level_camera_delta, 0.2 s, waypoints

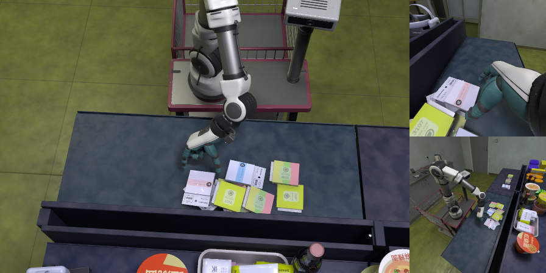R -33 1257 559, 3 88 -47, -97 13 19, 60, tips 15 -4 124, 16 98 125, 6 43 74, -10 40 66. Camera 1306, -2 89 46, 100 2 0

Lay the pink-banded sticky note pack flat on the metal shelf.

R501521488501500500501t500500500i500500500m500500500r500500501
